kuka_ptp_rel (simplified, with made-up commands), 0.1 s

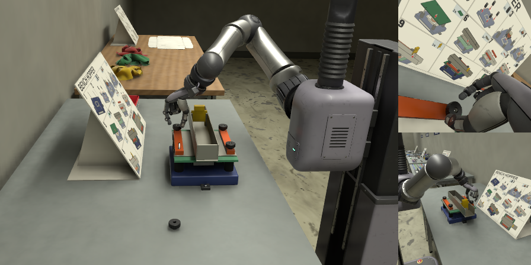R joints 151 51 44 133 -96 -81 105, 418 -168 119, -1 1 -100, 83 -56 -1, 18, tips 14 19 104, 15 61 105, 6 37 53, -8 36 47. Torso joints 635. Base. Camera 476 885 522, -11 -92 -38, -99 10 4

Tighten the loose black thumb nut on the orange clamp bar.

PTP_REL {A1 0.27, A2 4.97, A3 -0.20, A4 -0.68, A5 2.05, A6 4.34, A7 -15.64}
GRIP(19.3)
SET_middle({middle_x 0.0, middle_y 0.0, middle_z 2.0})
SET_ring({ring_x 0.0, ring_y -2.0, ring_z 1.0})
